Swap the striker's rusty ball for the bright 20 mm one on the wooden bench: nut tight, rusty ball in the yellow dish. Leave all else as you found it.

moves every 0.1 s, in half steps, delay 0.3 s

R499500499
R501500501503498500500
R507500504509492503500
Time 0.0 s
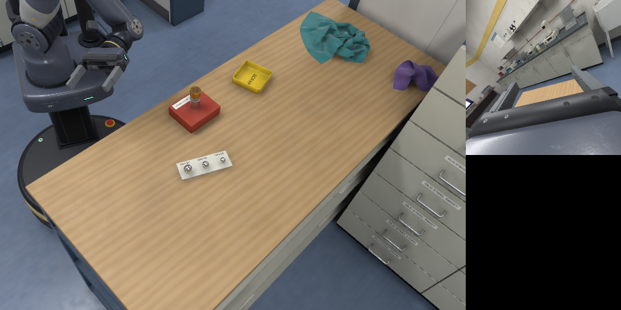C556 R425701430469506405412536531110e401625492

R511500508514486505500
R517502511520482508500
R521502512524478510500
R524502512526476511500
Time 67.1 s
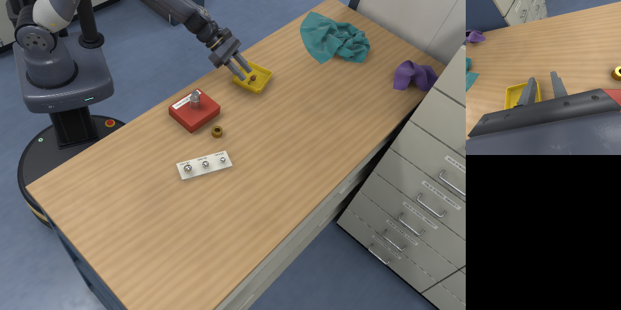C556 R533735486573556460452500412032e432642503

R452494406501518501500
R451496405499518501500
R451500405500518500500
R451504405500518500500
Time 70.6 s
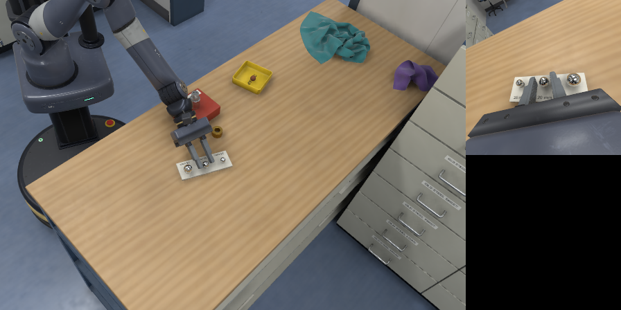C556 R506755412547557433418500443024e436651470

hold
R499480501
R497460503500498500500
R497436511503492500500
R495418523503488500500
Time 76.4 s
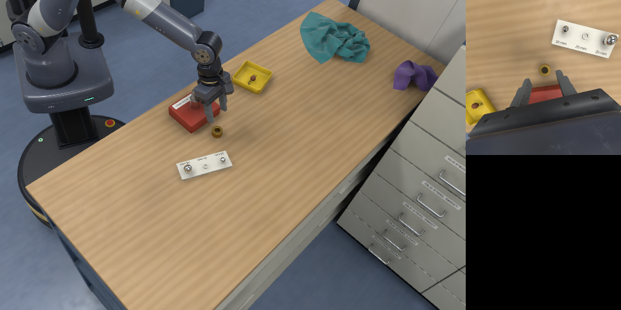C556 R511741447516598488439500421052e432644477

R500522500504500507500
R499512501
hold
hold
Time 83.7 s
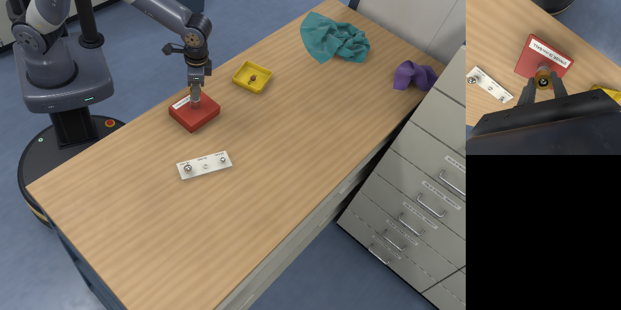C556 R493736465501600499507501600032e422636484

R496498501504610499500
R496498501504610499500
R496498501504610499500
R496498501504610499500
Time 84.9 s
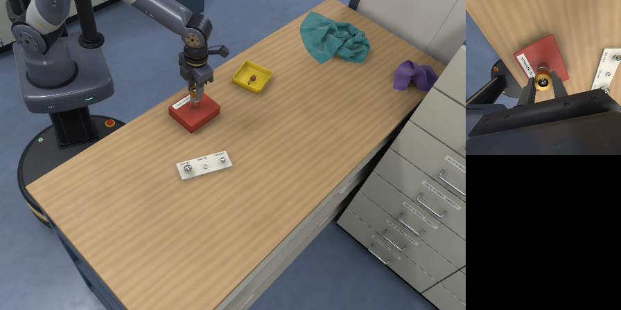C556 R493736465499600499561500421032e422636484

hold
R499496499501504499500
hold
R499496499501498499510
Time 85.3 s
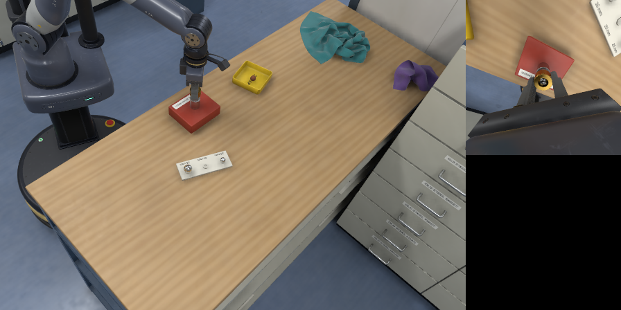C556 R493736465500600499496499400032e422636484

hold
hold
R499500501500500500500
R499500501500492500500
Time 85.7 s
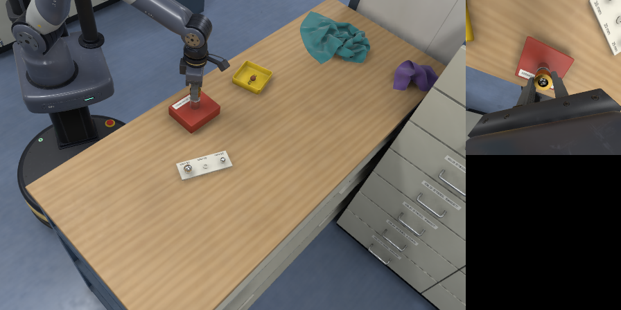C556 R493736465500600499496499400034e422636484

R497500500500454500500
R499498499500412500500
R499498499499394499500
R497498500499392499500
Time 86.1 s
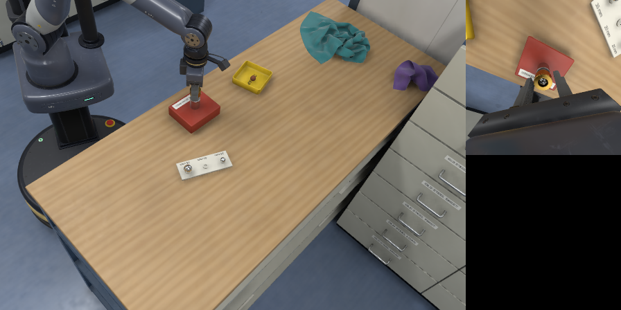C556 R493736465500600500504500400042e422636484

R497498500499390499500
R499500501499390499500
R499500501497390500500
R497498500497390500500
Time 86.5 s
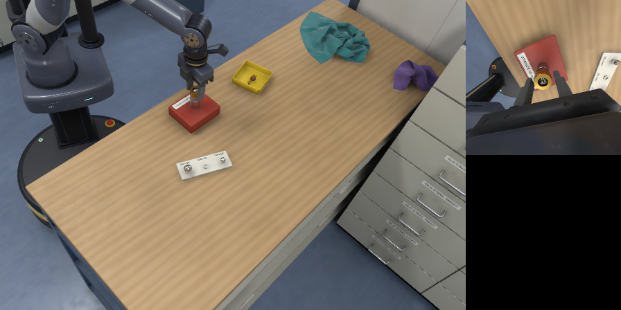C556 R493736465500600500574500432042e422636484

R497498500500390500500
R499498499500392500500
R499498499499390499500
R497498500499390499500
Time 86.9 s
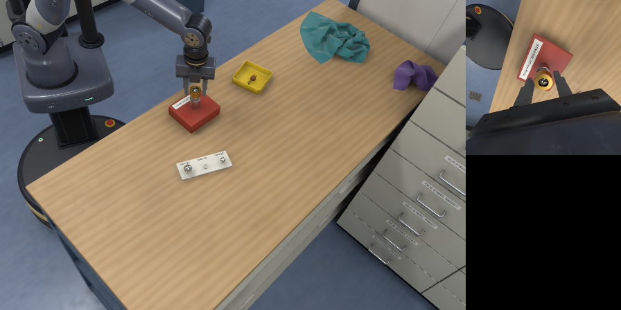C556 R493736465500600500600500510042e422636484

R497498500497392500500
R499500501497392500500
R499500501499390499500
R497498500500390500500
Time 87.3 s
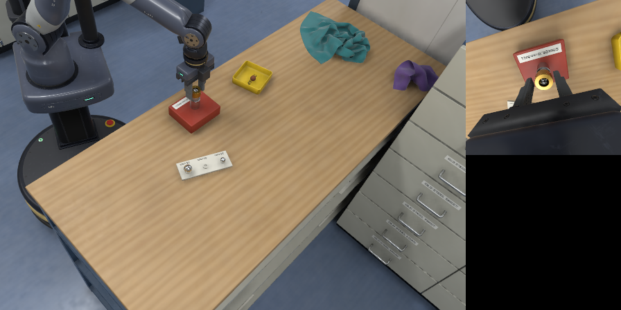C556 R493736465500600500560500580042e422636484

R499498499497390500500
R499500499499390499500
R497498500499392499500
R497498500497392500500
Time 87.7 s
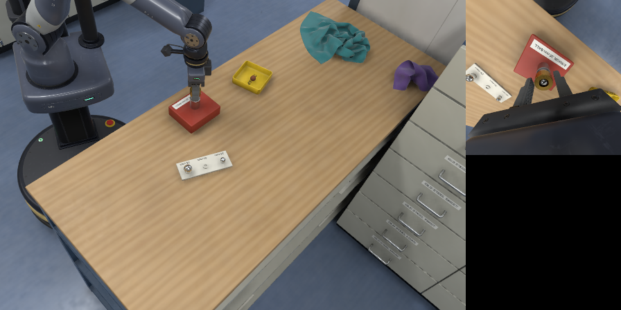C556 R493736465500600500480500598042e422636484

R499498501497390500500
R499500501500392500500
R497498500499390499500
R499498499499390499500
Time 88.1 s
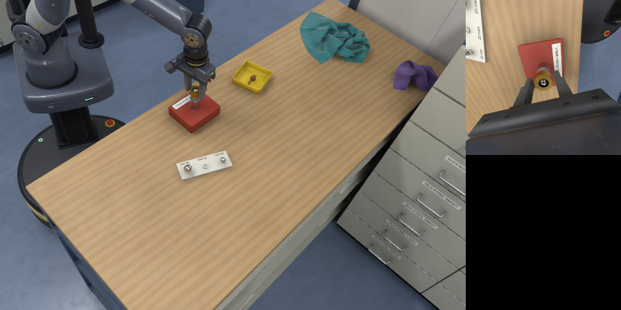C556 R493736465500600500414500551042e422636484

R497498500499390499500
R497500500499390499500
R499498499499390499500
R499498499497398500500
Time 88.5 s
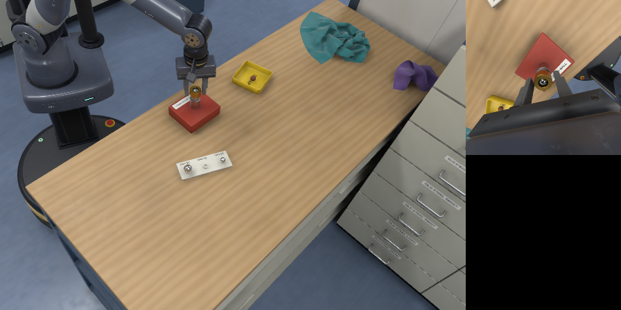C556 R493736465500600500402500481042e422636484

R497498500499438499500
R499498501500480500500
hold
R497500500500500500479
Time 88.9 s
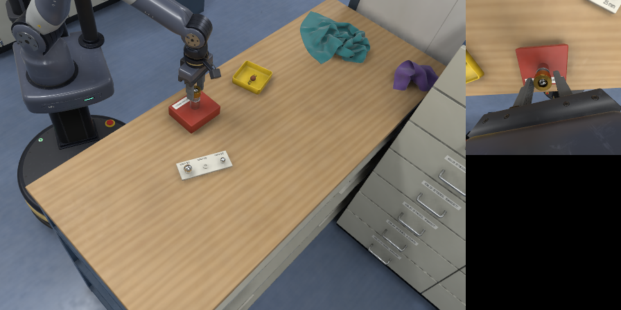C556 R493736465500600500452500412042e422636484

hold
hold
hold
R499498499500508500500
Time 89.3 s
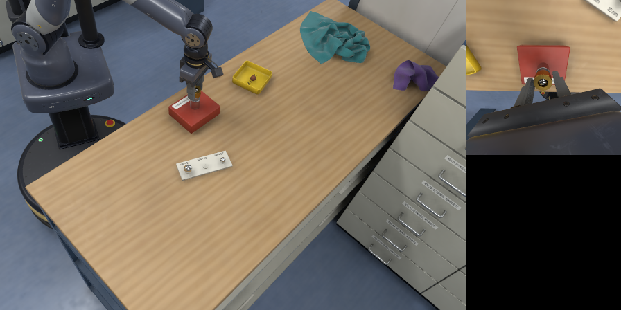C556 R493736465500600500456500410035e422636484

R499498499500546500500
R499498499500588500500
R499498499503608500500
R499498499503610500500
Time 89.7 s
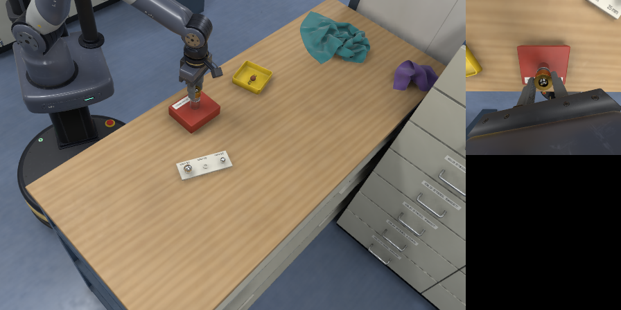C556 R493736465500600500450500414033e422636484

R499498499503610500500
R497498497501610499500
R497498497501610499500
R497498497503610500500
